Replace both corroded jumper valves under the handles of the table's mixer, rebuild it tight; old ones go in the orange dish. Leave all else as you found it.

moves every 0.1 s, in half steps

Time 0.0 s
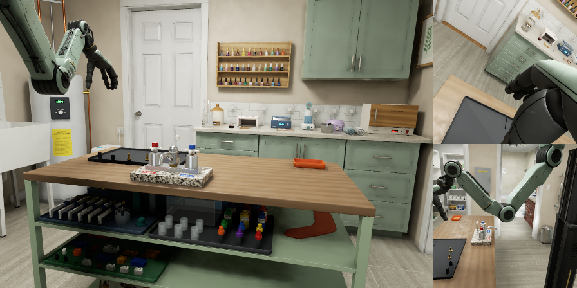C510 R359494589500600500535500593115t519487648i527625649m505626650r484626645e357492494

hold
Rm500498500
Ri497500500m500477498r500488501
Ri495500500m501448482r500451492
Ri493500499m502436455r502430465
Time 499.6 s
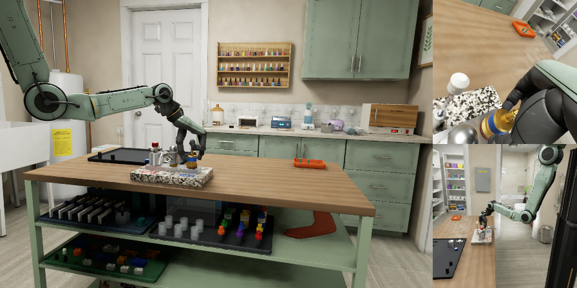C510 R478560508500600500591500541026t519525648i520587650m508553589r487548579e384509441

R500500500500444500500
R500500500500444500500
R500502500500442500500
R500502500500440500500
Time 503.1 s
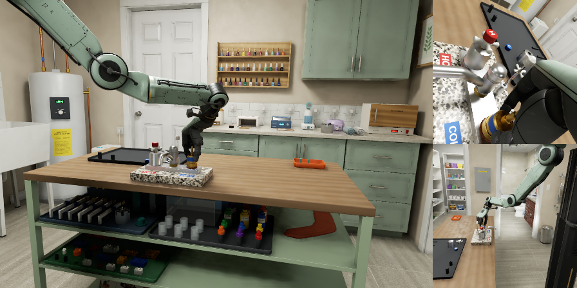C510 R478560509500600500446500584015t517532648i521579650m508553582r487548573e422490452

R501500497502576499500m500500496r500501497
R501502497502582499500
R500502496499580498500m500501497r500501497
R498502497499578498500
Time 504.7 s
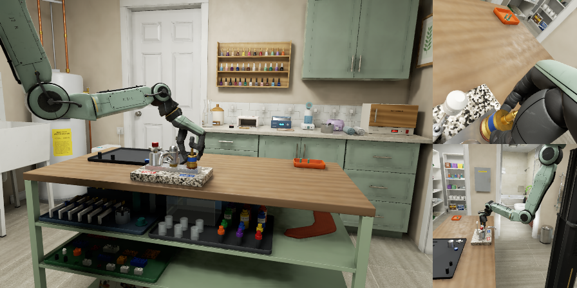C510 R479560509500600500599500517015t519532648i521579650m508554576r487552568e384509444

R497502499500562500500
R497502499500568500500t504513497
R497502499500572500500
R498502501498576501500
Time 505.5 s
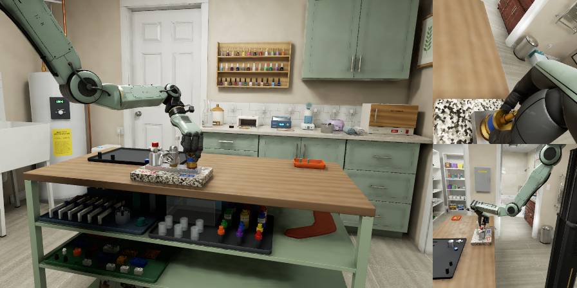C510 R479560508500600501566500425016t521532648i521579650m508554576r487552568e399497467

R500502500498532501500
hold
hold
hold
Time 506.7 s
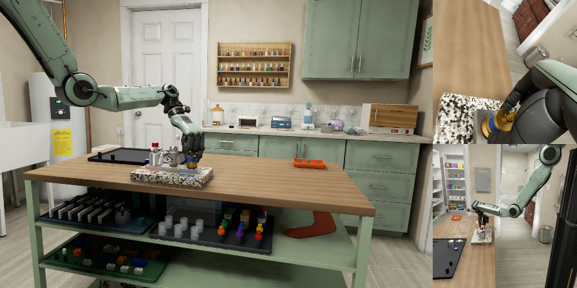C510 R479561509499600500580501440021t521528649i521583651m508554576r487552568e394502460

R499500498501424497500t499495500m500498509r500499506
R500500500502428499500t499499500i499502500m500498509r500499506
R501500502502432499500m500500507r500499506
R500500500503436498500m500501505r500498505
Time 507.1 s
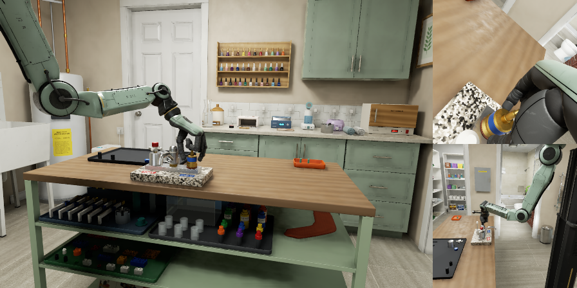C510 R478561509500600499600500492026t520524649i520588650m508552586r487550575e386508448

R500500500503440498500t499501500m500501503r500498504
R500500500502442499500m500501503
R500500500500442500500
R503500501500442500500m500500502
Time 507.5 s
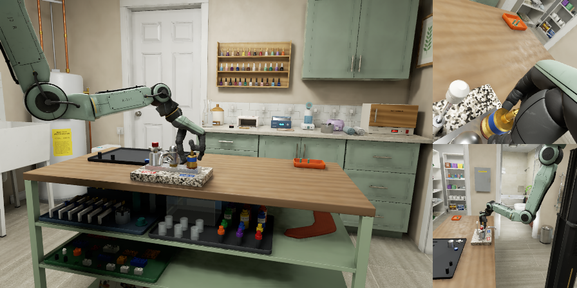C510 R478560508500600500593500536026t520525649i520588650m508552589r487548579e383509442

R501502502500444500500m500500502
R500502500500444500500
R500500500500444500500
R500500500500442500500m500501501
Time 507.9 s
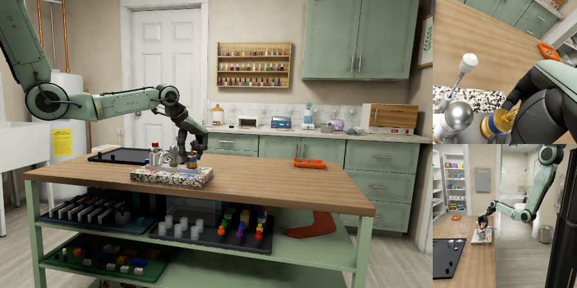C510 R479560508500600500570500572026t519525649i520588650m508552590r487548579e387509440

R500500500500440500500
R498502501500440500500
R498502501500436500500
R498500501500432500500
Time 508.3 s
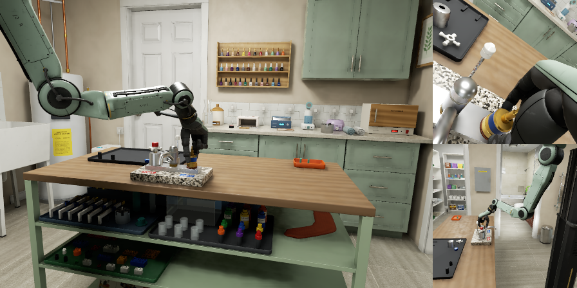C510 R479560508501600500530500596026t519525649i520588650m508553590r487548579e396506441

R499502503500428500500
R499502503498424501500m499500500
R498502501498422501500
R498500501500424500500
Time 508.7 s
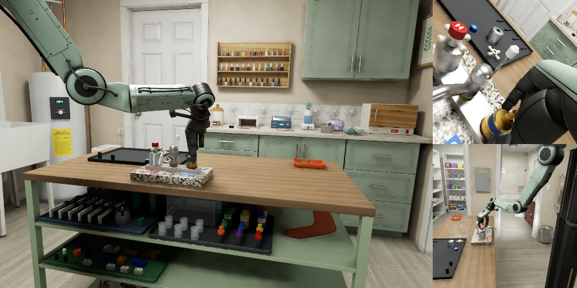C510 R479561509500600500481500598026t519525649i520587650m508553590r487548579e413497447

R499500498499428498500
R497500499499438498500m500500501
R497500499498446501500
R497500499498450501500
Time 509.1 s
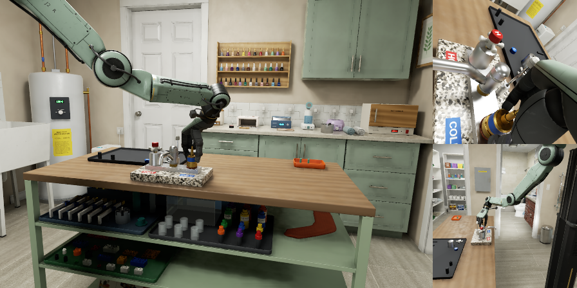C510 R479560509500600500431500573026t519525649i520587650m507552589r487548579e428484455

R499500498499466498500
R499502498499486498500m501501501
hold
hold
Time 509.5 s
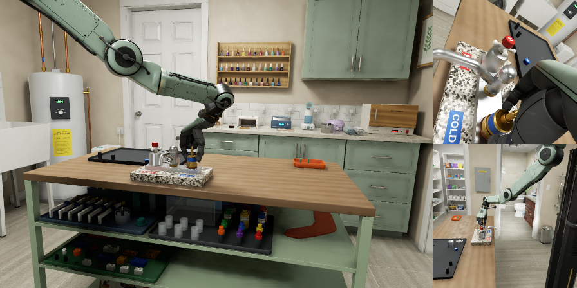C510 R479560509500600500421500561026t519525649i520587650m508552589r487548579e432478459

R497502499t500502500i500496500
Rt500505500i500494500m499500500
Ri500494500
Rt500504500i501494500
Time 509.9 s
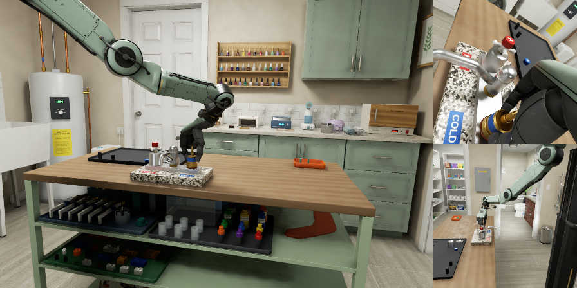C510 R479560509500600500421500561021t520528649i520583650m508553589r487548579e432478459

Rt500504500i501493500
Rt500499500i500497499
Rt500506499i500492498m500500499r500500499
Rt501512497i502487496m501500496r500500497
R501502497502506499500t501515496i502484495r500500496
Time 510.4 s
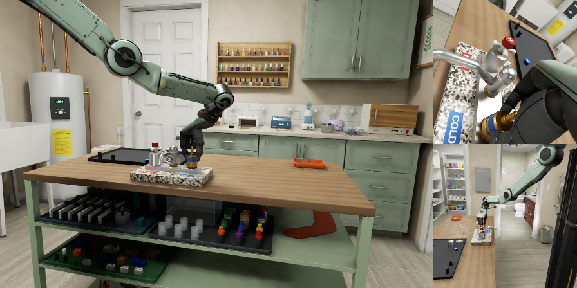C510 R478561509500600500421500561016t519531648i521579650m508553587r487548577e432478459

R501500497502524499500i502485496m500500496
R501500497500544500500t502515497i502485496m500500496r500500497
R501500497500556500500m500500496r500500497
R501500497500562500500m500500496r500500497
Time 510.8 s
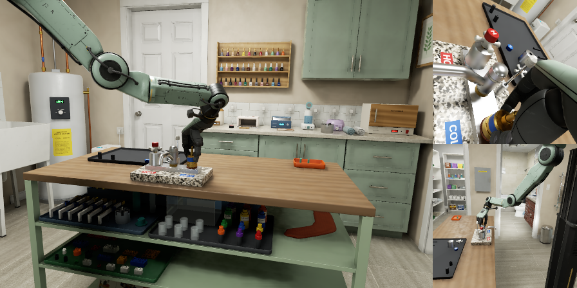C510 R478561509500600500444500583016t519531648i520579650m508553582r487548573e424487453

R501500497502568499500m500500496r500501497
R501500497502576499500r500501497
R501500497502582499500i502484496m500500497r500501497
R499500498500580500500m500500497r500501497
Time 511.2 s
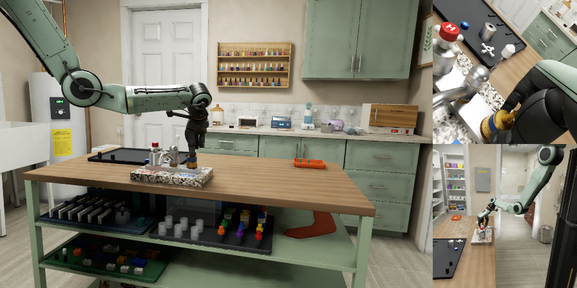C510 R479561509499600500497500600015t519532648i520580650m508553578r487549569e408500445

R499500498500578500500
R499500498501574497500m500501498r500502499
R499500498501568497500
R499500498502566499500
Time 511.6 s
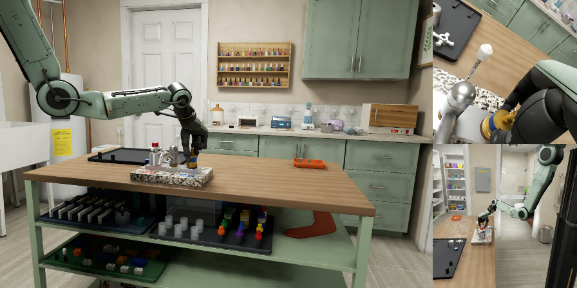C510 R479561509500600500543500590016t519532648i520580650m508554576r487551568e394507441

R499500498502562499500
R499500498499558498500
R499500498499558498500
R499500498500558500500
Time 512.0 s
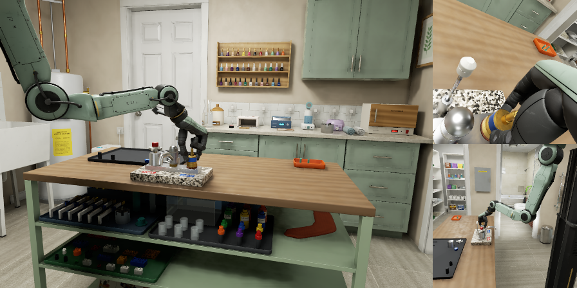C510 R479561509500600500581500559016t520532648i520580650m508554576r487551568e386509440

R499500498502558499500
R499500498500558500500
R499500498500558500500
R499502498499560498500
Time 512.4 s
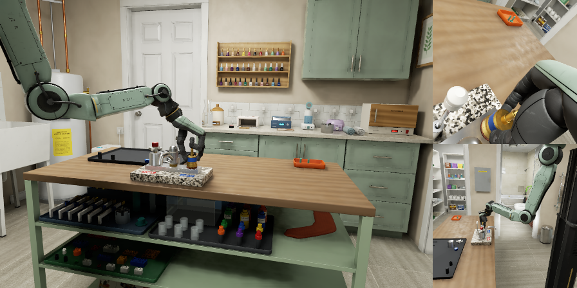C510 R479561509500600500598500520016t520532648i520580650m508554576r487551568e384509443

R497500499499560498500
R497502499500564500500
R500502500500570500500
R500502500500574500500
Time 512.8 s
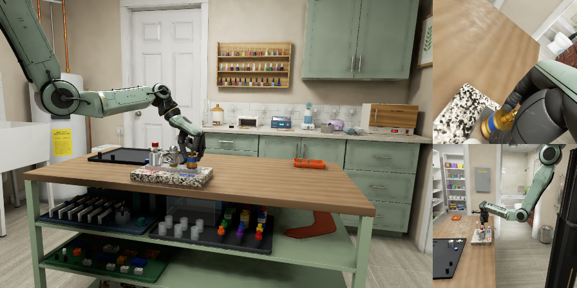C510 R479561509500600500596500471016t520532648i520580650m508554576r487551568e387507450

R500502500500576500500
R500502500499580503500
R500502500499582503500
R500502500498580501500
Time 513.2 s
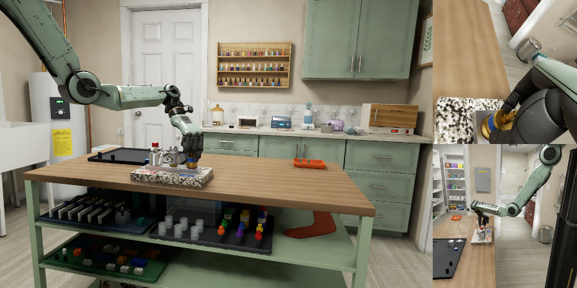C510 R479561509500600501568500427016t520532649i520580650m508554576r487551568e397499464

R499502498498556501500
R499500498500524500500
R499500498500506500500
hold
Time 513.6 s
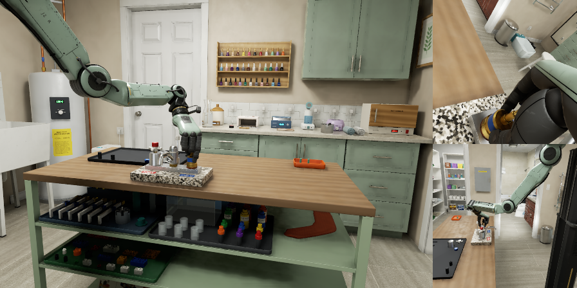C510 R479561508501600500547500412016t521531649i520579650m508554576r487551568e402494470

Rt500513497i502486496r500500499
R500502500501498502500t500506499i501494499
R500502500501496502500t499500500i500501500r500500501
R500502500500490500500t500499500r500500501
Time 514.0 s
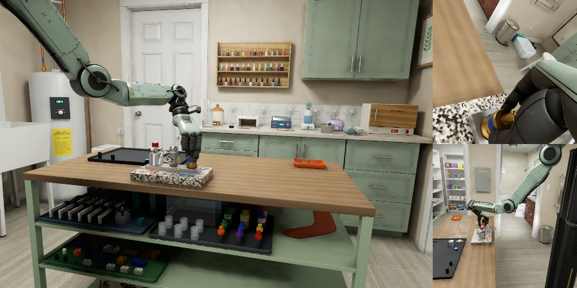C510 R479561508500600500548500412017t521531649i520580650m508554576r487551567e403494470

R500502500500484500500
R500500500502468499500t500499500i500501500
R501500502502448499500t500498500i500502500
R500500500502432499500t499495500i499506500m500499502r500499501
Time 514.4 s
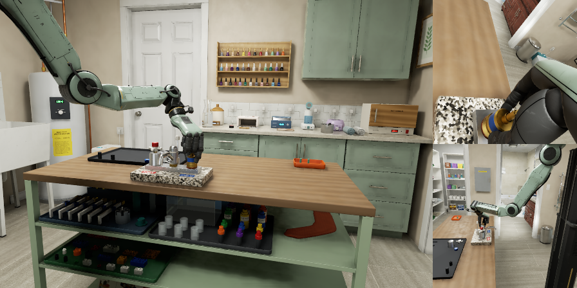C510 R479561509499600500573501432020t521529649i520583650m508554576r487551568e397499464

R499498498501424497500m500499507r500498506
R499498498501424497500r500497508
R500500500502426499500m500500507r500498508
R501500502502430499500m500500503r500499505
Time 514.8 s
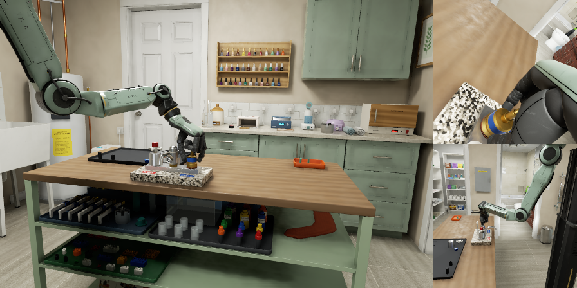C510 R478561508499600500597500475026t520525649i519587650m508553583r487548576e388506451

R500500500502434499500m500500503r500500503
R500498500502438499500m500500503r500500502
R500498500502440499500
R502498499502442499500m500500503
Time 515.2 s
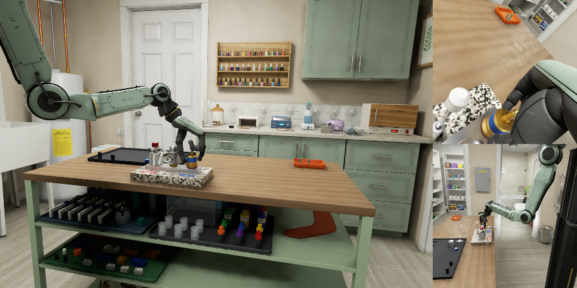C510 R478561508500600499596500528026t520525649i519588650m508552587r487548579e384509443

R502500499502444499500m499500503
R501500502502444499500m499500503
R500500500502444499500
R500502500500444500500
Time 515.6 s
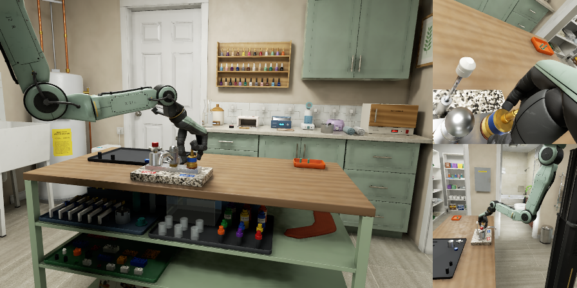C510 R478561508500600500575500566026t520525649i519588650m507552589r487548579e385509440

R500502500500444500500
R501500502500442500500m500501501
R500500500500440500500
R498500501500436500500
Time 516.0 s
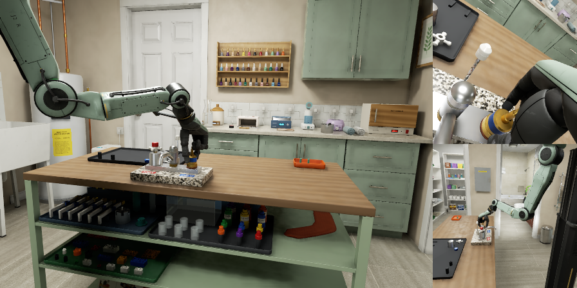C510 R479561508500600500545500589026t520525649i519588650m508552589r487548579e392507441

R498502501500432500500
R498502501498428501500m501500501
R498502501498424501500
R498502501500422500500
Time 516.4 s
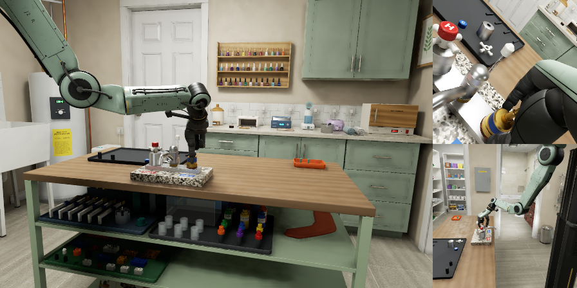C510 R479561508500600501485499599026t520525649i519588650m509552589r487548579e407501445

R498502501499424498500m500501502
R498502501497426499500
R497502502497434499500m499501503
R496502500500444500500
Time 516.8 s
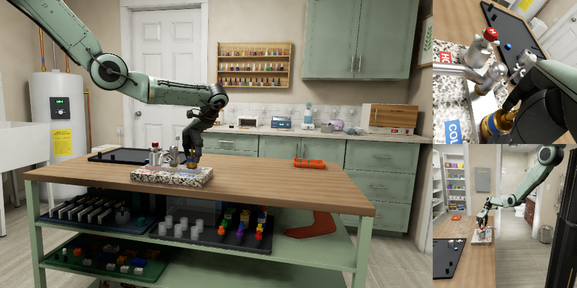C510 R479561509500600501437500578026t520525649i519588650m508552590r487548579e424488453

R497502499499448498500
R499500498497460499500
R499500498497482499500
hold
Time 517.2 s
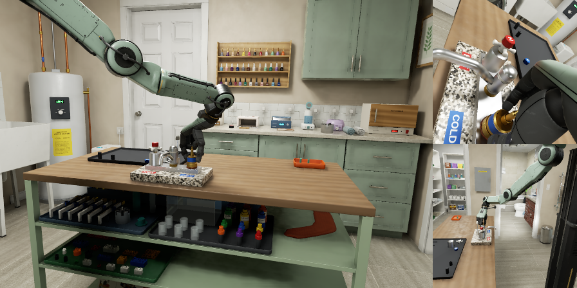C510 R479561509500600500421500561026t520525649i519588650m508553591r487548579e432478459

Rm500501500
hold
Rt500504500i501494500m500500499
Rt500505500i501493500
R499500498502500499500t500505500i501493500
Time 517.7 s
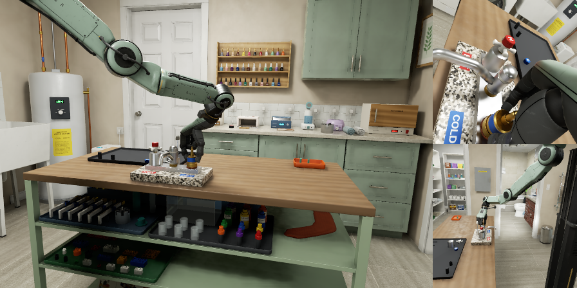C510 R478561509500600500421500561021t520528649i520583651m508553590r487548579e432478459

Rt499504500i500493500
Rt499504500i500498500
Rt500506499i501492498m500500499
Rt501517495i503481494m500500496r500501497
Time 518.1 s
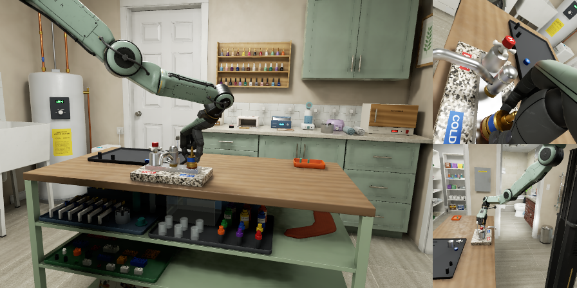C510 R478561509500600500421500561017t520531649i520580651m508553590r487548579e432478459

Rt503527491i505471489r500500496
R501500497500512500500t503529490i505470489m500500496
R501500497500530500500t503530490i505470489m500500496r500500497
R501500497500546500500m500500496r500500497
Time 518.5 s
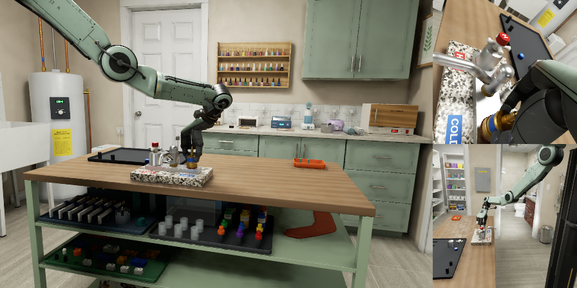C510 R478561509500600500427500568015t518532648i521578650m508554585r487548575e429482457

R501498497502558499500m500500496r500500497
R502498496501564497500t506529490m500500496r500501497
R502500499502572499500t507529491r500501497
R501498497502580499500t508529491m500500496r500501497
